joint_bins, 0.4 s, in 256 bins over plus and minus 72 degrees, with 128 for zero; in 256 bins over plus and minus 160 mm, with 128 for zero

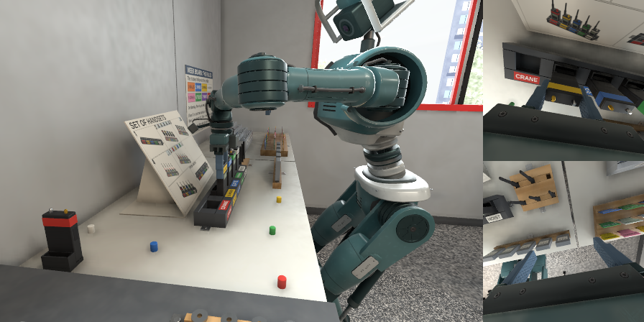R joints 102 88 -82 118 -79 108 32, 329 -403 252, -1 0 -100, 0 -100 0, 110. L joints 91 37 -98 104 89 -82 -112, 441 132 108, -1 0 -100, 1 -100 0, 54. Torso joints 342. Base. Camera 280 882 346, 13 -96 -26, -99 -14 2

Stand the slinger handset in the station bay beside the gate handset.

128 128 128 128 128 128 128 255 127 128 128 128 127 129 128 101 128 128 128 128
